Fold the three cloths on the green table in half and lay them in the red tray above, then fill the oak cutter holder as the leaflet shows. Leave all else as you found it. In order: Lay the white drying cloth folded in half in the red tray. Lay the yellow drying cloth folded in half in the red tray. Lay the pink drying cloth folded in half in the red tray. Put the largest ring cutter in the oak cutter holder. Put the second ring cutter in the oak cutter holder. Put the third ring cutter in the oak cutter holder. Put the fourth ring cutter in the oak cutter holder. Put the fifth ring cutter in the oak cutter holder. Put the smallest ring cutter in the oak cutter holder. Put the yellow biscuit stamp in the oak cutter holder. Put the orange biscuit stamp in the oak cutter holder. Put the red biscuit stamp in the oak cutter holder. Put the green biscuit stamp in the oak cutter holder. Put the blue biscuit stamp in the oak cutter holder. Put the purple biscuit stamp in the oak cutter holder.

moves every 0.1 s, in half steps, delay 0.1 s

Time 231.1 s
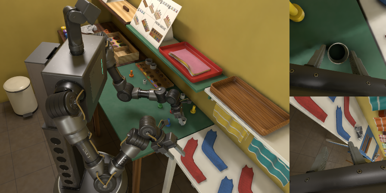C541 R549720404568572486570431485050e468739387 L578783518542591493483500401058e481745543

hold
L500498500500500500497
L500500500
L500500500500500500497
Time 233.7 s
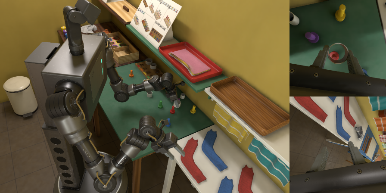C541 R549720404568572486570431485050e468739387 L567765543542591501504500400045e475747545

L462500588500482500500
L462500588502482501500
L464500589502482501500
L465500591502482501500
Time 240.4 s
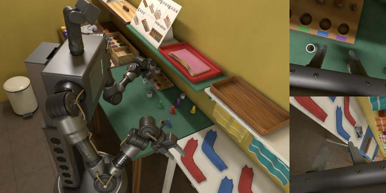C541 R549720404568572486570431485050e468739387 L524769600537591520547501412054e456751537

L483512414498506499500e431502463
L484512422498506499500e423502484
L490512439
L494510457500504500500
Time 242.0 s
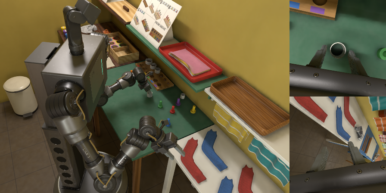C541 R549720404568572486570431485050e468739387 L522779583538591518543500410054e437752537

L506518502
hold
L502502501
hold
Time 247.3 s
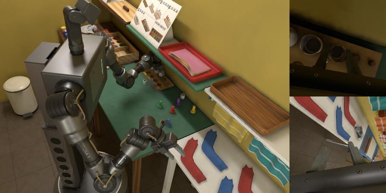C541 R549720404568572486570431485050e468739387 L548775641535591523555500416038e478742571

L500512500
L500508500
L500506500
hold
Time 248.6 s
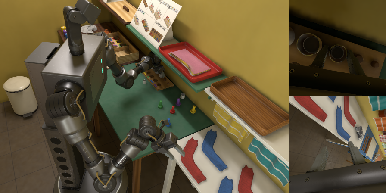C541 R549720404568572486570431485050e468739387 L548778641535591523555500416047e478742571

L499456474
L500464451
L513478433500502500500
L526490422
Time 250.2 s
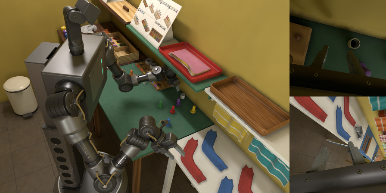C541 R549720404568572486570431485050e468739387 L574770585536591521549501413047e480743566

L545510461
L533510474
L518504488498502499500
L505502496
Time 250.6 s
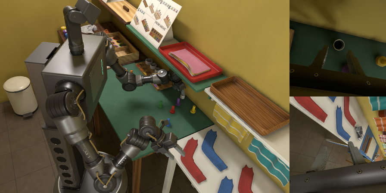C541 R549720404568572486571431485050e468739387 L581772579537591520548500412047e486740564

hold
hold
L502508501
L505516503
L511526505
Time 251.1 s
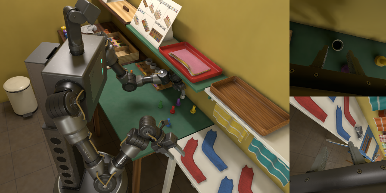C541 R549720404568572486570431485050e468739387 L582773579537591520548500412047e486740564

L514532508
L514536508
L511534508
L510526507
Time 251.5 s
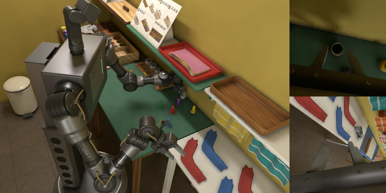C541 R549720404568572486570431485050e468739387 L584778581537591520548500412047e487740563

L507518505
hold
hold
hold
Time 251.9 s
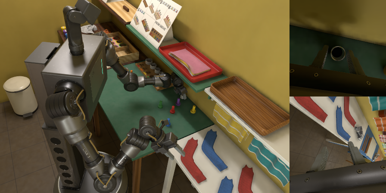C541 R549720404568572486570431485050e468739387 L585783582537591520548500412047e488739563

L500500500
hold
L500500500500500500497
hold
L500498500500500500497
L500500500500500500497
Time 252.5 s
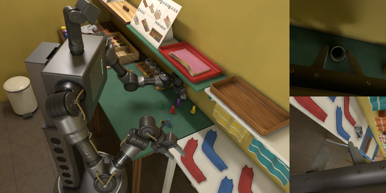C541 R549720404568572486570431485050e468739387 L585783582537591520548500412043e488739563

L500500500500500500497
L500500500500500500497
L500498500500500500497
L500498500500500500497
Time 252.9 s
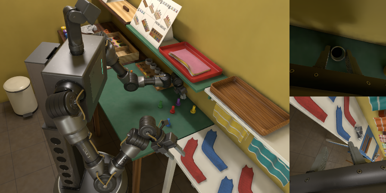C541 R549720404568572486570431485050e468739387 L586782582537591520548500412037e488739563

L500500500500500500497
L500500500500500500497
L500500500500500500497
L500500500500500500497
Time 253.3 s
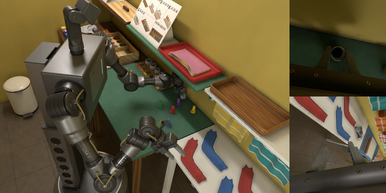C541 R549720404568572486570431485050e468739387 L586783582537591520548500412031e488739563

hold
L500500500500500500497
L500500500500500500497
hold
L500500500500500500497
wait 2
L494484498
L486466500
L472454512
L461452527
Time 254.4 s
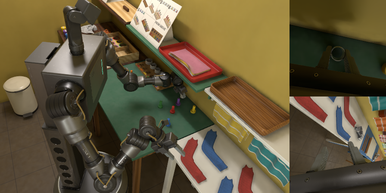C541 R549720404568572486571431485050e468739387 L584779581537591520548500412031e487740563

L454458541500498500500
L451470551500496500500
L450484557
L450492560500496500500
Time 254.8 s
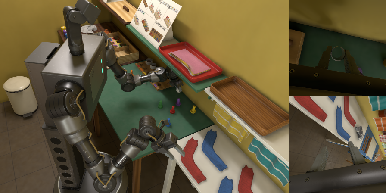C541 R549720404568572486570431485050e468739387 L576771589537591520548500413031e482742565

L450496563
L450500563502496501500
L454500565
L457498568500496500500
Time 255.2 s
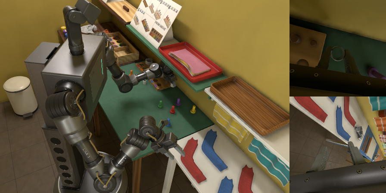C541 R549720404568572486570431485050e468739387 L566770602537591521550500414031e476744565

L460498567
L463500567500496500500
L465500566
L469500561502498501500
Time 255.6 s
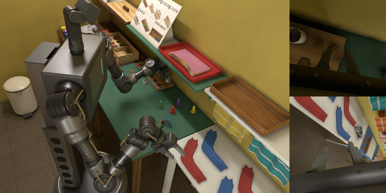C541 R549720404568572486570431485050e468739387 L558770615536591521552499415031e475745565

L478498548502498501500
L486498534
L492498519500498500500
hold
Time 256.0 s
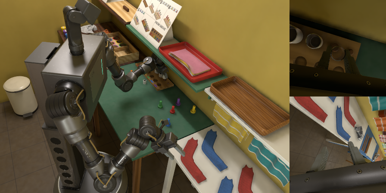C541 R549720404568572486570431485050e468739387 L553770626536591522553500415031e476744566

hold
L500500500
hold
L502504501
L505510503
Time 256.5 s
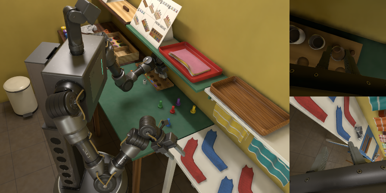C541 R549720404568572486570431485050e468739387 L553770627536591522554500416031e476744567

L510516507
L511518508
L508518506
L503516502
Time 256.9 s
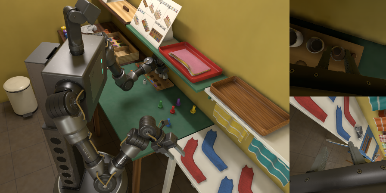C541 R549720404568572486570431485050e468739387 L554773628535591522554500416031e477743568

L500512500
L501512498
L501512498
L500512500
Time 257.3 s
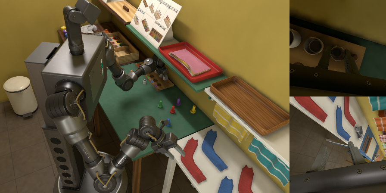C541 R549720404568572486570431485050e468739387 L555776628535591522554500416031e477744568

L500510500
L498508499
hold
L500502500
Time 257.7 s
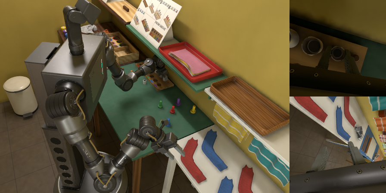C541 R549720404568572486570431485050e468739387 L555778628536591522554500416031e476744568

hold
hold
L500502500500500500509
hold
hold
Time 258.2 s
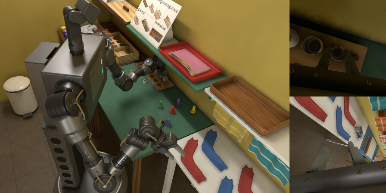C541 R549720404568572486570431485050e468739387 L555778628536591522554500416031e476744568

hold
hold
hold
L498480499
L494462498
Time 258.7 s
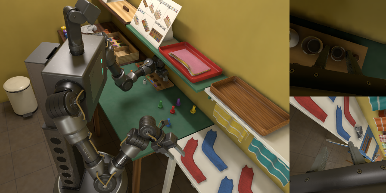C541 R549720404568572486570431485050e468739387 L555778628535591522554500416040e476744568

L474454491
L452460485500498500500
L429472482
L419484482500496500500
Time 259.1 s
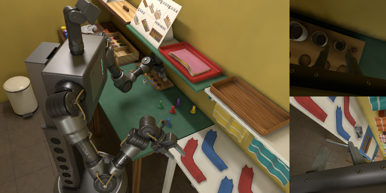C541 R549720404568572486571431485050e468739387 L546769625536591523554500416040e473746563

L413496485
L414500486500496500500
L413502485e476514444
L414506483499496502500e480510442
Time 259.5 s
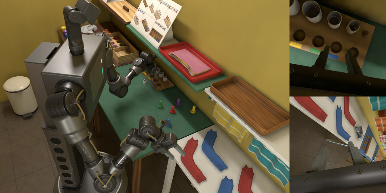C541 R549720404568572486571431485050e468739387 L531768623536590524556500417040e468749555

L418512484e483506441
L430516485e487504446
L445516488502498501500e490502456
L460514491
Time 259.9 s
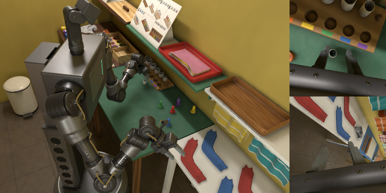C541 R549720404568572486570431485050e468739387 L515770620535591524557499418040e465750543

L479508495
hold
hold
L499500502
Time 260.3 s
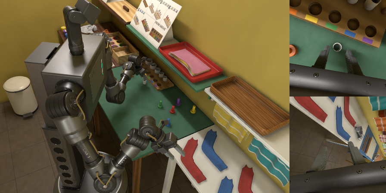C541 R549720404568572486570431485050e468739387 L512772619534591525558500418040e464750539

hold
hold
L502508501
L505516503
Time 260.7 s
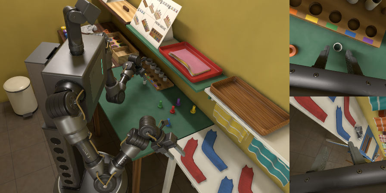C541 R549720404568572486570431485050e468739387 L512772619534591525558500418040e464750539

L507526505
L508532506
L508536506
L507534507
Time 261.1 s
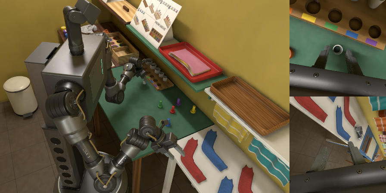C541 R549720404568572486570431485050e468739387 L513777620534591525558500418040e463750539

L505526506
L505518503
hold
L500502500
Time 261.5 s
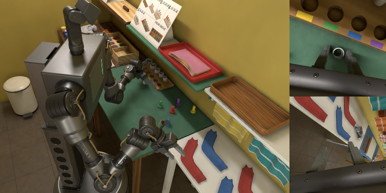C541 R549720404568572486570431485050e468739387 L514782621534591525558500418040e462751540

hold
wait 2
L500500500500500500497
hold
L500500500500500500497
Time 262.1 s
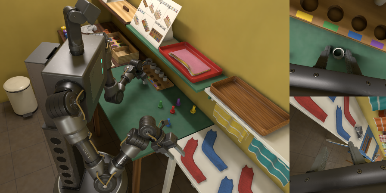C541 R549720404568572486570431485050e468739387 L514782621534591525558500418037e462751540

hold
L500500500500500500497
hold
L500500500500500500497
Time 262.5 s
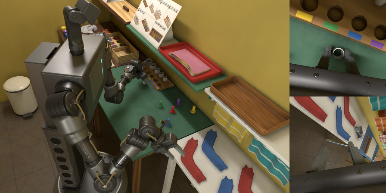C541 R549720404568572486570431485050e468739387 L514782621534591525558500418031e462751540

hold
L500500500500500500497
hold
L500500500500500500497
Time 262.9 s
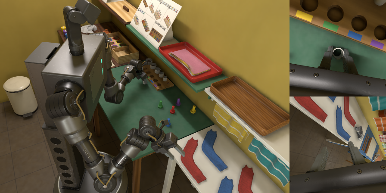C541 R549720404568572486570431485050e468739387 L514782621534591525558500418024e462751540

hold
L500498500500500500497
hold
L500500500500500500497
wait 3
L501482498
L506466499
L521450495
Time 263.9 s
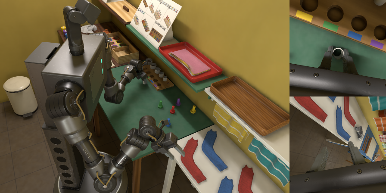C541 R549720404568572486570431485050e468739387 L514782621534591525558500418024e462751540

L536448491
L552456483500502500500
L564470479
L571482477498504499500
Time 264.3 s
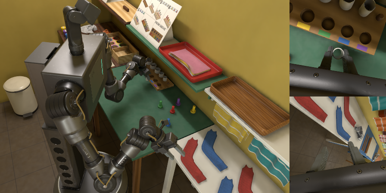C541 R549720404568572486570431485050e468739387 L521772619534591525558501418024e461751546

L575490477498504499500
L575494480498506499500
L576496483
L577498488500504500500
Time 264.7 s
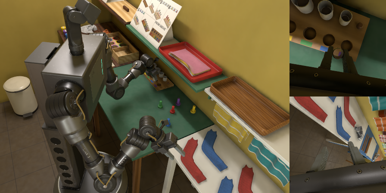C541 R549720404568572486570431485050e468739387 L535769615535591523555500417024e463750554

L575500494500504500500
L571500504
L564502511500504497500
L550502513
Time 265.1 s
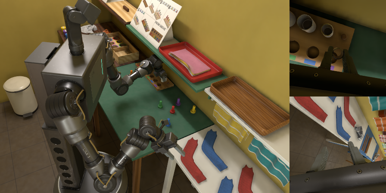C541 R549720404568572486570431485050e468739387 L552769613535591523553500415024e472746563

L535502510500502500500
L518500506
L508500503
hold
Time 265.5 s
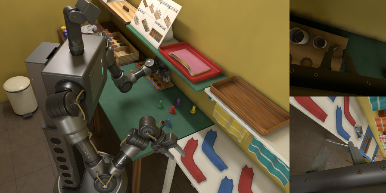C541 R549720404568572486570431485050e468739387 L558770615535591522552500415024e475745566

hold
hold
L503506502
L507514505
L510518507
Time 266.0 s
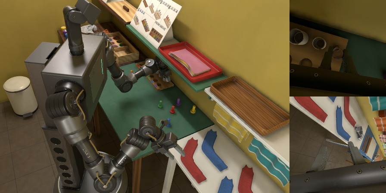C541 R549720404568572486570431485050e468739387 L559770615536591522552500415024e475745566

L510518507
L507516505
L503512500
L501512498
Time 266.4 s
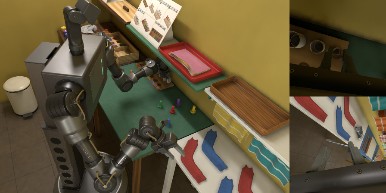C541 R549720404568572486570431485050e468739387 L560774617536591522552500415024e476744567

L498512499
L500512500
L500510500
L500508500
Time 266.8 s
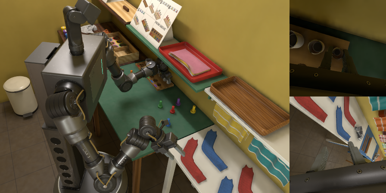C541 R549720404568572486570431485050e468739387 L561776616536591522552500415024e475744567

L498508499
hold
hold
L500502500500500500510
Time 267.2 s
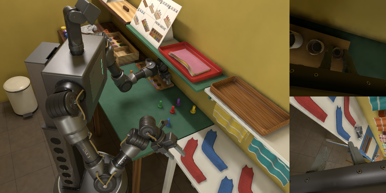C541 R549720404568572486570431485050e468739387 L560778616536591522552500415024e475745567

hold
hold
hold
hold
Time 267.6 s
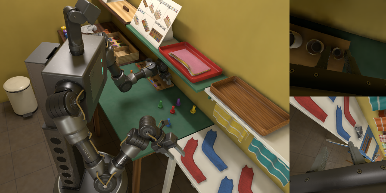C541 R549720404568572486571431485050e468739387 L560778616536591522552500415034e475745567

hold
L497480500
L495460494
L496454475500502500500
L500458451500506500500
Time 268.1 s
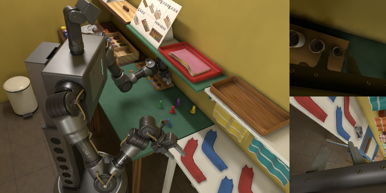C541 R549720404568572486570431485050e468739387 L560772615536591522552500414034e475745566

L513472433500510500500
L525486420500512500500
L533496415500514500500
L535498417500514500500
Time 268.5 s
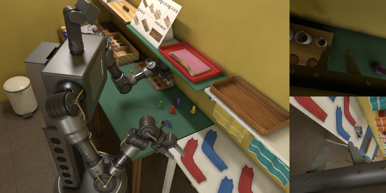C541 R549720404568572486570431485050e468739387 L563768602538591520546500411034e475745563

L536498418500512500500
L539498417498512499500
L539498417497512500500
L541498418499512502500
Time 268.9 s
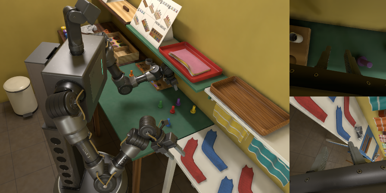C541 R549720404568572486570431485050e468739387 L570768585539591516538500408034e477745561

L539498420500512500500
L541500421500512500500
L544498421498512499500
L544500421498512499500
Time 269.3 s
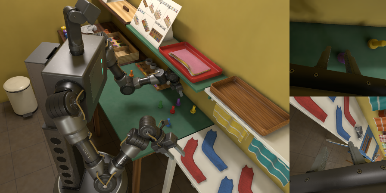C541 R549720404568572486570431485050e468739387 L578768568540591513531501405034e482743559

L546502422498512499500
L547506423500512500500
L544508428500510500500
L541508436500510500500
